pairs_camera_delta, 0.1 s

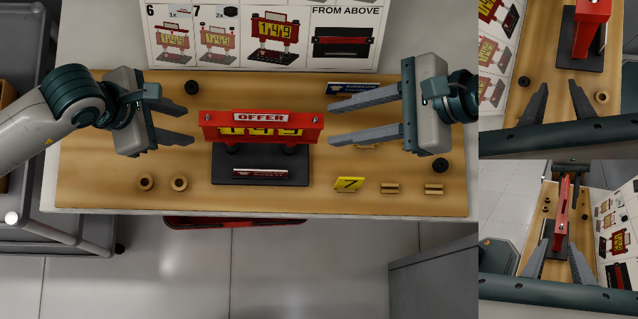R 149 -53 899, -72 14 68, 3 -97 24, 40. L -99 -58 1029, 48 10 87, 23 94 -24, 42. Base. Camera 1040, -3 -24 -97

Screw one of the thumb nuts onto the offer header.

R: position x=+0 y=+0 z=+0 | L: position x=+0 y=-23 z=-8 rotation rx=-2.0 ry=-6.1 rz=-4.2 | base forward=+0 left=+0 turn_left=+0.0
